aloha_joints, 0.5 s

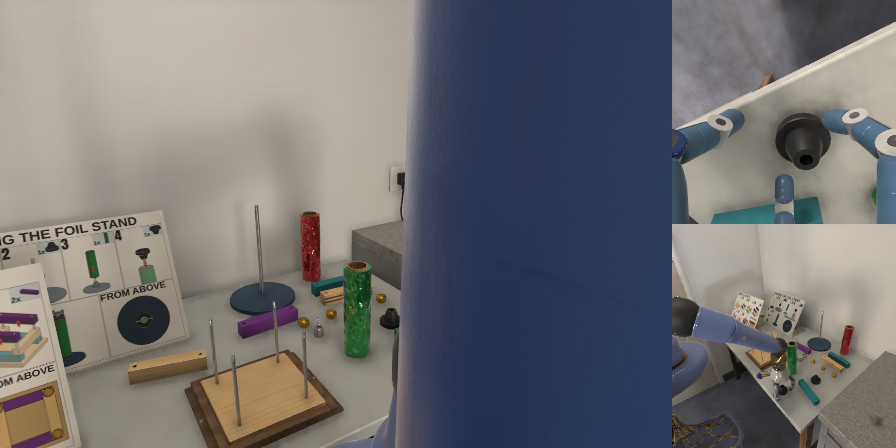R joints -102 -67 -132 93 -63 50 -33, 410 -354 34, 0 0 -100, 86 50 0, 73, tips 0 -45 147, 38 23 147, -38 23 147. Torso joints 591. Base. Camera -76 202 538, 79 -54 -30, -57 -82 -1
[-1.783, -1.172, -2.305, 1.631, -1.101, 0.881, -0.583, 0.52, 0.000, -0.045, 0.147, 0.038, 0.023, 0.147, -0.038, 0.023, 0.147, 0.591, 0.000, 0.000, 0.000]

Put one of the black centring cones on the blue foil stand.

[-1.796, -1.204, -2.327, 1.621, -1.128, 0.855, -0.567, 0.49, 0.000, -0.042, 0.147, 0.035, 0.021, 0.147, -0.035, 0.021, 0.147, 0.591, 0.000, 0.000, 0.000]
